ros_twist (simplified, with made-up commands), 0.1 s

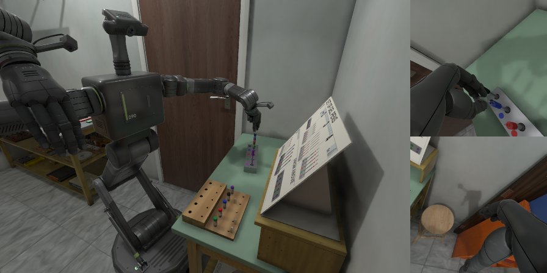R 370 -362 436, 0 0 -100, 100 0 0, 96, tips 15 -12 123, 21 106 124, 4 106 125, -13 107 122, -28 104 102. L 414 484 175, 0 3 -100, 13 -99 -3, 2, tips 15 -37 125, 23 -56 125, 7 -53 126, -10 -41 60, -22 -40 55. Base. Camera 797 -464 589, -56 72 -42, 79 61 -2

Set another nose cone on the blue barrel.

right_twist: {linear: {x: 0.000, y: 0.000, z: 0.000}, angular: {x: 0.00, y: 0.00, z: 0.00}}
right_gripper: {position: 0.096}
right_thumb: {thumb_x: 0.000, thumb_y: 0.000, thumb_z: 0.000}
right_index: {index_x: 0.000, index_y: 0.000, index_z: 0.000}
right_middle: {middle_x: 0.000, middle_y: 0.000, middle_z: 0.000}
right_ring: {ring_x: 0.000, ring_y: 0.000, ring_z: 0.000}
right_little: {little_x: 0.000, little_y: 0.000, little_z: 0.000}
left_twist: {linear: {x: 0.002, y: 0.001, z: -0.019}, angular: {x: 0.00, y: 0.00, z: 0.00}}
left_gripper: {position: 0.000}
left_thumb: {thumb_x: 0.002, thumb_y: -0.016, thumb_z: -0.007}
left_index: {index_x: -0.001, index_y: 0.013, index_z: -0.004}
left_middle: {middle_x: 0.000, middle_y: 0.000, middle_z: 0.000}
left_ring: {ring_x: 0.000, ring_y: 0.000, ring_z: 0.000}
left_little: {little_x: 0.000, little_y: 0.000, little_z: 0.000}
cmd_vel: {linear: {x: 0.000, y: 0.000}, angular: {z: 0.00}}
